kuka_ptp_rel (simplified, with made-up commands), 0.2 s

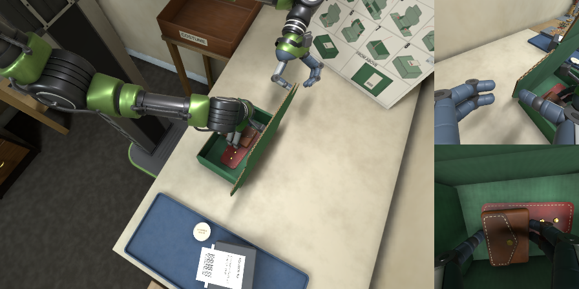R joints -23 11 68 38 -60 102, 507 19 31, 8 -1 -100, -9 -100 0, 70, tips 0 -44 145, 12 44 146, -12 43 147. L joints 15 15 69 63 -101 11, 617 160 168, 59 -59 -56, -71 -71 0, 34, tips 0 26 129, 12 -25 130, -12 -25 130. Torso joints 818. Base. Camera 628 -262 706, -25 28 -93, 87 48 -9

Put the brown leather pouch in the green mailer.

R: GRIP(72.2)
R: SET_thumb({thumb_x 0.0, thumb_y -8.1, thumb_z 0.0})
R: SET_index({index_x 0.0, index_y 7.1, index_z 0.0})
R: SET_middle({middle_x 0.0, middle_y 6.1, middle_z 0.0})
L: GRIP(34.1)
